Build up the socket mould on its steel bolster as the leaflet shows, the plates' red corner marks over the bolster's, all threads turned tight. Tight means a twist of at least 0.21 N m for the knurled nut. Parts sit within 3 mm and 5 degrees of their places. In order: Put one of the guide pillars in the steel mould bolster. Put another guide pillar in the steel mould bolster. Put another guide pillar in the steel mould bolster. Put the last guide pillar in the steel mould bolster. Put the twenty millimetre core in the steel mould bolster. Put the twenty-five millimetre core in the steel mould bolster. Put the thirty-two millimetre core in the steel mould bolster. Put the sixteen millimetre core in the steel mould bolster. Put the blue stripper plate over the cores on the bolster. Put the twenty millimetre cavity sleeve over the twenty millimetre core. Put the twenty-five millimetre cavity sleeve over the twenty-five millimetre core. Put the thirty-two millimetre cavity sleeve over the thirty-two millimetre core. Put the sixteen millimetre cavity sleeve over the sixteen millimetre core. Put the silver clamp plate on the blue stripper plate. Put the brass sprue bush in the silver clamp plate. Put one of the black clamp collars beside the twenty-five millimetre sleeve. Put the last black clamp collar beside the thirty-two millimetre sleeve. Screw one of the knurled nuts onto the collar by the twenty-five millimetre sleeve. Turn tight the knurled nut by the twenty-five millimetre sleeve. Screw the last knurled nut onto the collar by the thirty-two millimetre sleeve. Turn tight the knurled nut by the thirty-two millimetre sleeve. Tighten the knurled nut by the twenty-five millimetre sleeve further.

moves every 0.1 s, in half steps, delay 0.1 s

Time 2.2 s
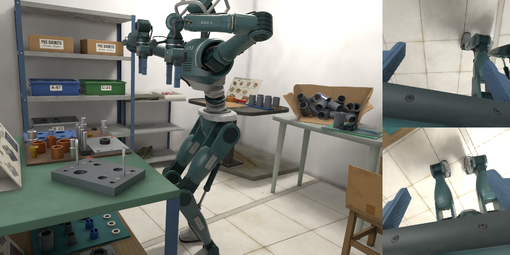C513 R443518606500600500469500595110e420481675 L485524518501600500470500595110e560467518

hold
B501501501
B502503503
B503507507
B505511511
B507514514
B509517516
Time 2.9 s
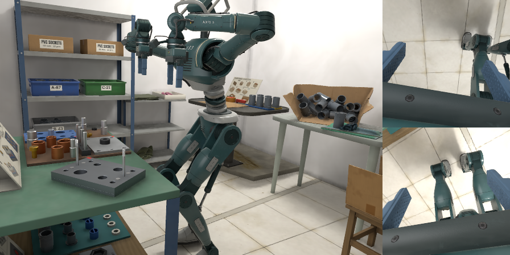C513 R443518601500600500468500595110e419481670 L487524514501600500468500595110e562467516

B511520520
B512522523
B513525526
B514528528
B516531530
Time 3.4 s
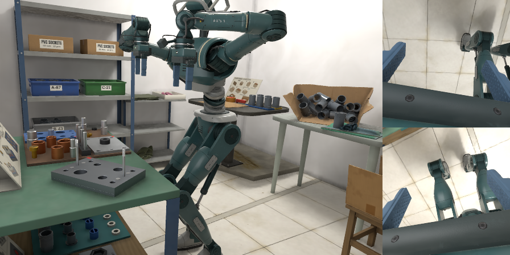C513 R444518584500600500461500592110e415481649 L494524501501600500462500592110e570467507

B517533532
B517534534
B517535536
B518537537
B519538538
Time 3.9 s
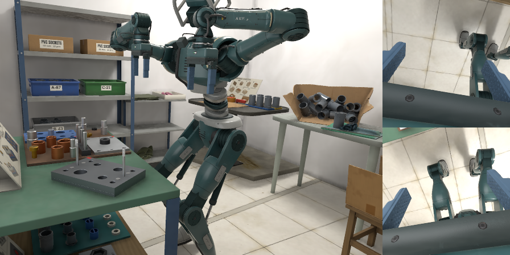C513 R450518552500600500449500586110e412481615 L511524476501600500449500586110e584467494

B520539538
B520539539
B520539539
B519539539
B519538538
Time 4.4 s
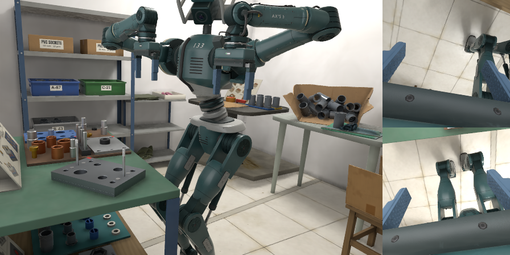C513 R460518521500600500438500578110e414481574 L531524455501600500438500579110e602467480

B518537537
B518536536
B518535535
B517533533
B515531530
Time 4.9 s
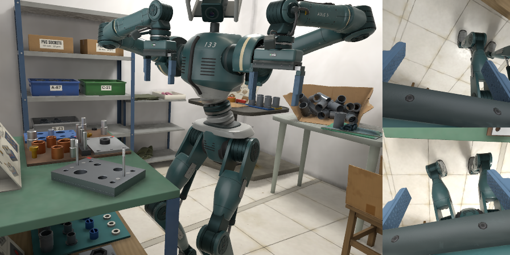C513 R476518488500600500426500568110e422481537 L557524433501600500427500568110e622467471

B514529528
B514526526
B513523524
B511520521
B509518518
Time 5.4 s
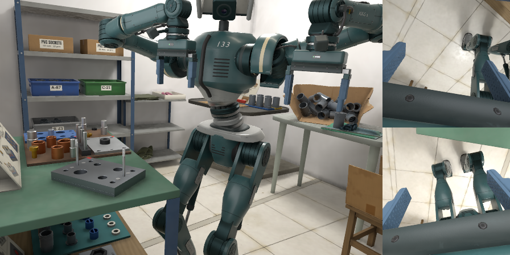C513 R491518467500600500420500559110e431481510 L577524420501600501420500560110e637467465

B507515514
B506511511
B504507508
B502504505
hold
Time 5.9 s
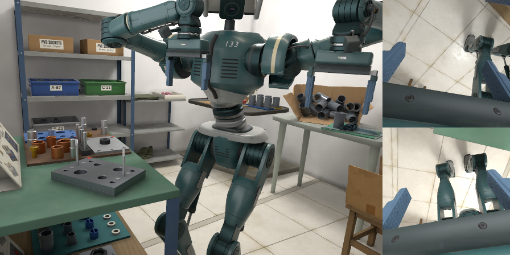C513 R498518457500600500417500555110e437481497 L586524416501600501417500556110e644467463

hold
hold
hold
hold
R480496509500510500500e485484517
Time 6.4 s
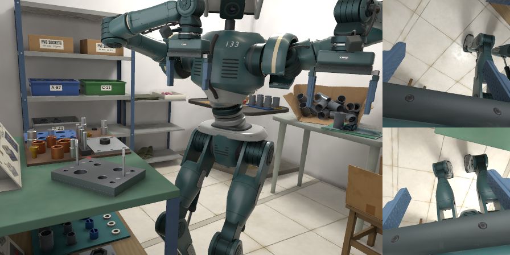C513 R499518457500600500416500555110e437481496 L587524415501600500417500555110e645467463

R457494520500522500460e466470538
R434504532500536500460e447488553
R418518538500546500460e435506566
R412528541500548500460
R412532543500548500460
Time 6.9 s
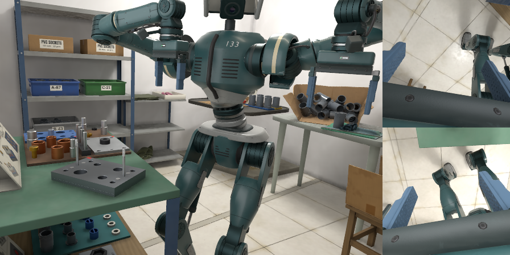C513 R483520464500600499437501577085e426478508 L587524415501600501417500555110e645467463

R412536543502548500460
R412536541502548500460
R414538541500546500463
R414540543500546500500
R414540543502546500500
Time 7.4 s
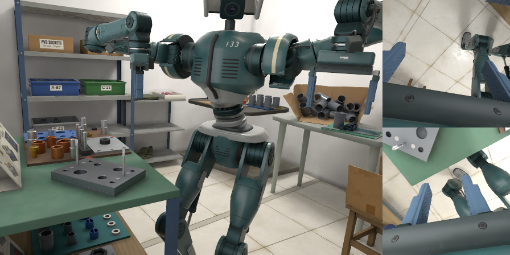C513 R461529475500600499473501596044e412485531 L587524415501600501417500555110e645467463

R416542541502546502500
R416544539500546502500e486518583
R416544539500546500500e492518581
R418546540500546500500e498518574
R418548540500544502500
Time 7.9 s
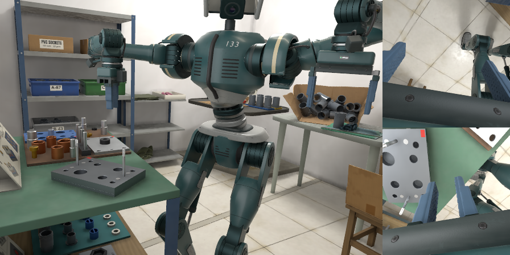C513 R436542487500600499522500598025e407492554 L587524415501600500417500555110e645467463

R418548538500544502500
R420550538500544500500
R426552536500540500500
R436554531500534502500
R455548520500524502500
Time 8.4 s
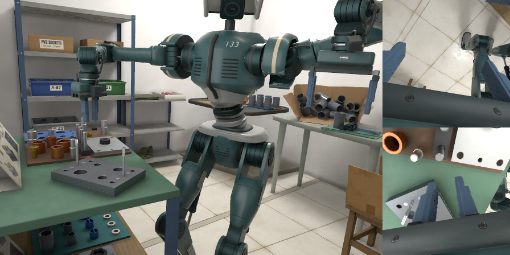C513 R416555497500600499556500583025e408497571 L587524415501600500417500555110e645467463

R477536511500512500500
R492518504500504500500
hold
R500500500
hold
R500502500
R502514498
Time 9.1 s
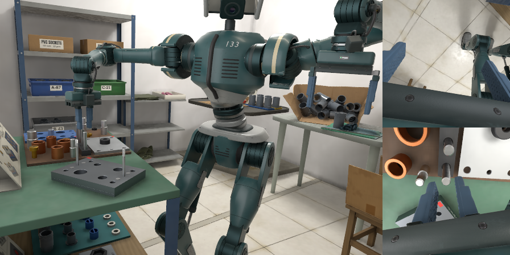C513 R409563500500600499565501576025e409499575 L587524415501600500417500555110e645467463

R502528498
R500536500
R500538500
R500534500
R500524500500500502475
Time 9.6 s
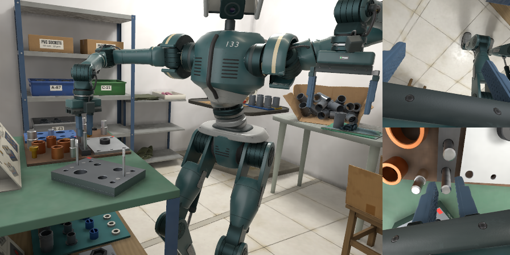C513 R409570499500600500565500576025e408501573 L587524415501600500417500555110e645467463

R500514500
R500506500
hold
hold
R500480500
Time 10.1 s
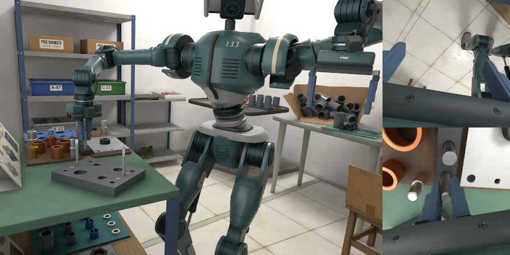C513 R409574499499600500565501576013e408502573 L587524415501600500417500555110e645467463

R502458496
R511448481500506500500e495480488
R526452463500510500500e494486464
R541462436500516500500e491496434
R552476417500522500500e491496410
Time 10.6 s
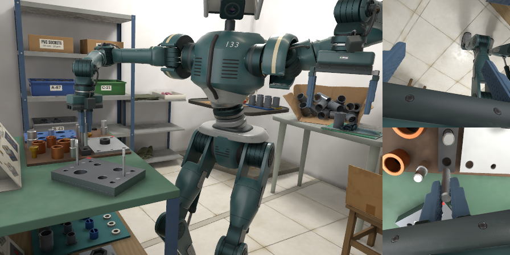C513 R412564495499600500568501573013e408499570 L587524415501600500417500555110e645467463

R557482411500524500500
R559486409500524500500
R559492409498524500500
R557496409498526500500
R557498409498526500500
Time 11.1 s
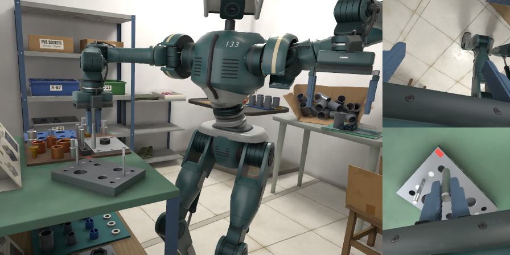C513 R428559471499600500583501556013e408499543 L587524415501600500417500555110e645467463

R559500409500524500500
R559504409500524500500
R557510409498524500500e549504407
R553516413498524500500e554504415
R548520423498520500500
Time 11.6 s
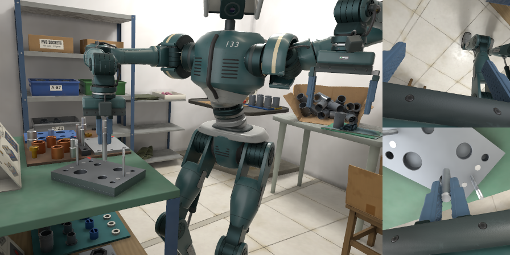C513 R444560446500600501594500534013e418500516 L587524415501600500417500555110e645467463

R535526444498514500500
R520528467498508500500
R507520486498504500500
R500512498
hold
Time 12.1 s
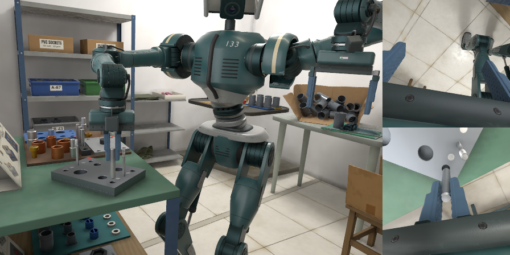C513 R452566432500600500597500523013e428504503 L587524415501600500417500555110e645467463

R500502502
R500500500
hold
R500500500
R500508500502500500500
R500516500
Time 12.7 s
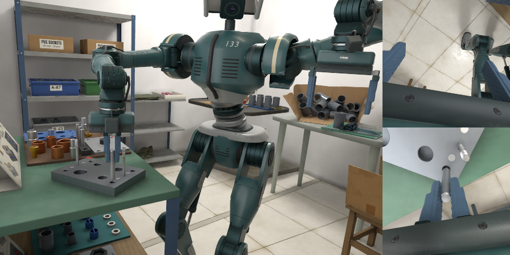C513 R452567432500600500597500523013e428504503 L587524415501600500417500555110e645467463

R500522500
R500524500
R500522500
R500516500
hold
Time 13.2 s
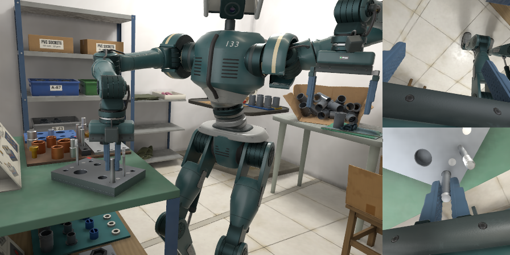C513 R452573432500600501597500523013e429507503 L587524415501600500417500555110e645467463

hold
R500504500500500500510
R500504500500500500509
hold
hold
